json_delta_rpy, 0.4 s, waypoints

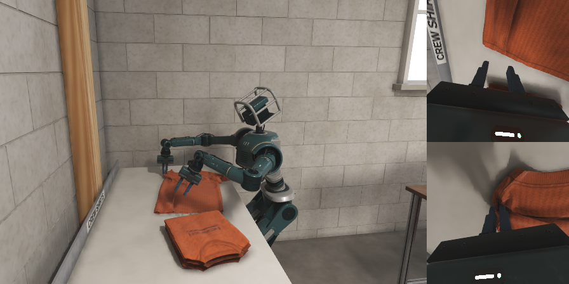R 603 -318 826, 8 -1 -100, -99 -8 -7, 8. L 511 271 925, 51 -4 -86, -86 6 -51, 40. Base. Camera 555 1727 1527, -14 -96 -23, -99 14 0

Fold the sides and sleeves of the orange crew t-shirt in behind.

{"right": {"position": {"x": 2.3, "y": -16.0, "z": 3.8}, "rotation": {"roll": 0.0, "pitch": -0.1, "yaw": 0.0}, "grip": 0.03}, "left": {"position": {"x": 0.0, "y": 0.1, "z": 0.0}}, "base": {"forward": 0.1, "left": 0.0, "turn_left": 0.0}}
